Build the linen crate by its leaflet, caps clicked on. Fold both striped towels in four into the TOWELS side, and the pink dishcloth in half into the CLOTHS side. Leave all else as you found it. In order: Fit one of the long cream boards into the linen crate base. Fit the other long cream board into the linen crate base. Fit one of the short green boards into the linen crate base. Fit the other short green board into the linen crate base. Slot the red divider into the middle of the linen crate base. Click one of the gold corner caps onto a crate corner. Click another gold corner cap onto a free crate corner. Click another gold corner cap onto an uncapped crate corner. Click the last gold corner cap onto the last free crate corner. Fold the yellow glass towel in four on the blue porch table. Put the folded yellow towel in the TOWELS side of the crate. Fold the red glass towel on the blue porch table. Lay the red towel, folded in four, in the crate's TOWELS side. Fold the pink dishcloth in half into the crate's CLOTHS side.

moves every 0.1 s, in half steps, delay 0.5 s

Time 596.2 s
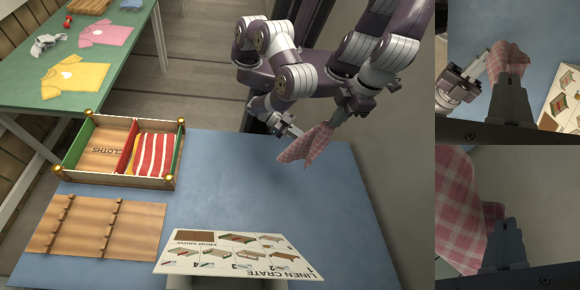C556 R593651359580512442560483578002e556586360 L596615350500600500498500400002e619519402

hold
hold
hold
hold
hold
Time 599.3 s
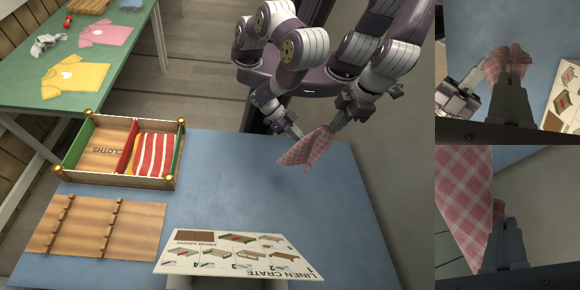C556 R589651358572542445561501579002e554561367 L596617346500600500489500401002e618520399

R489492499503500521500e503458534 L502502496498506501500e498504494
R489492499502500520500e499460538 L502502496498508501500e498502494
R489492499503500519500 L502502496499508498500e498504494
R487490501503500519500 L502504496499506498500e496504493
R487490501503502519500e499468533 L500502497500506500500e498502494
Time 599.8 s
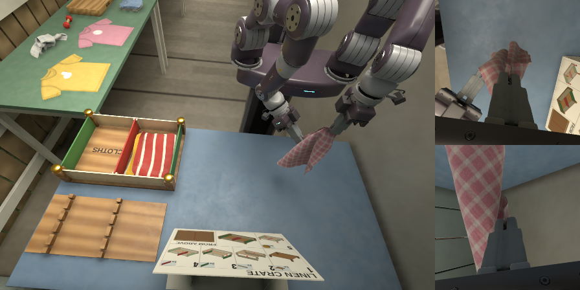C556 R586650357562558447558511580002e554548377 L596618344500600500483500402002e617521396

R489490499505502517500e499470535 L500502497500508500500e499502493
R487490501506502516500e497472530 L502502496500508500500e498504494
R487488501505502514500e498474525 L502502496498506501500e498504494
R487488501505504514500e500476524 L500504497498506501500e498502494
R487488501505504514500e498478525 L500502497500508500500e498502494
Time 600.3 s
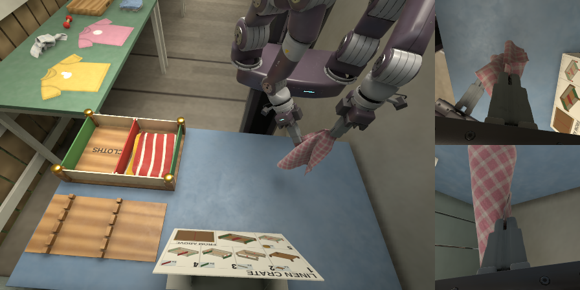C556 R582648357550570449556520581002e553538386 L597619342500600500476500403002e617521394

R487488501506504513500e497480527 L500502497500508500500e498504494
R489488502508506512500e494482527 L500502497500506500500e498504494
R487486503508506512500e494482527 L500502497500506500500e498502494
R487486503509506511500e493484525 L500502497499508498500e498502494
R489486502509506511500 L500502497499508498500e499502496
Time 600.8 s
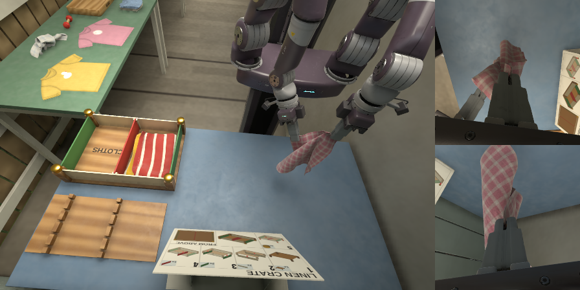C556 R579645356538579451555523580002e552531393 L597620341500600500470500405002e616522393

R489486502509508508500 L502504499500506500500e499504496
R487486503511508506500 L502504499500506500500e499504496
R487486503511508506500 L500502497500508500500e499502496
R487486503511508506500 L500502497498508501500e499502496
R488484505511506506500 L502502499498506501500e499502496
